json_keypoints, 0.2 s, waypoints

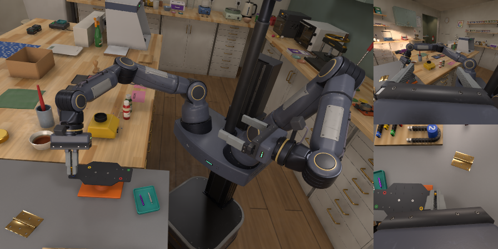R 685 -122 88, 28 40 -87, 81 -59 -1, 5. L 358 215 341, 7 -100 -7, -100 -6 -3, 110. Camera 848 453 702, -62 -52 -59, -71 69 14
{"right": {"points": [651.4, -170.6, 191.9, 675.5, -114.9, 87.6, 695.5, -129.4, 87.5]}, "left": {"points": [350.3, 334.4, 349.8, 293.4, 210.8, 339.4, 423.1, 219.1, 343.3]}}

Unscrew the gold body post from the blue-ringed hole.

{"right": {"points": [672.4, -180.1, 191.6, 677.1, -119.5, 87.7, 696.6, -124.3, 87.7]}, "left": {"points": [350.1, 334.6, 349.8, 293.1, 211.0, 339.4, 422.8, 219.2, 343.4]}}
